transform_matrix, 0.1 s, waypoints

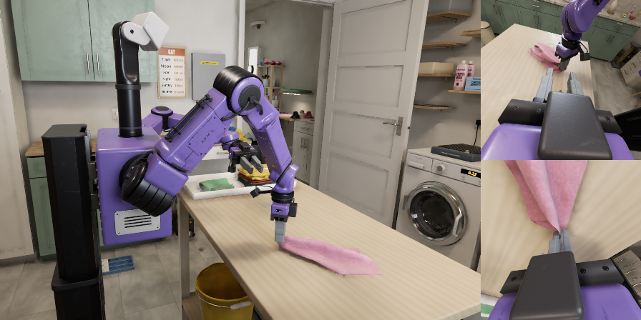R 463 -142 878, 0 0 -100, -61 -79 0, 3. L 466 63 1044, 11 -94 -31, -99 -12 0, 31. Base. Camera -8 -959 1357, 37 90 -24, 93 -37 2
right matrix: 0.793 -0.609 0.003 0.463 -0.609 -0.793 -0.001 -0.142 0.003 -0.001 -1.000 0.878; gripper: 0.003
left matrix: 0.035 -0.993 0.115 0.466 -0.309 -0.120 -0.944 0.063 0.950 -0.003 -0.311 1.044; gripper: 0.031
base: 0.000 0.000 0.000

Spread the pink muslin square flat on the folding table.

right matrix: 0.793 -0.609 0.008 0.407 -0.609 -0.793 -0.004 -0.108 0.009 -0.002 -1.000 0.871; gripper: 0.000
left matrix: 0.042 -0.993 0.114 0.466 -0.316 -0.122 -0.941 0.063 0.948 0.004 -0.319 1.044
